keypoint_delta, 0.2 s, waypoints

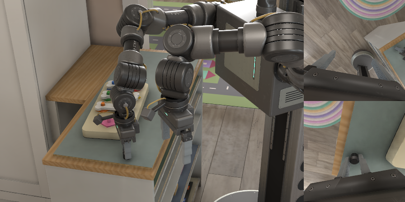R -120 994 1361, 0 100 0, -24 0 97, 27. L 33 765 1066, 0 100 0, -40 0 91, 110. Base. Camera 1024, -2 51 86, 100 4 0

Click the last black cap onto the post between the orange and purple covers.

R500495500498499510503499491 L500500500 B500500500
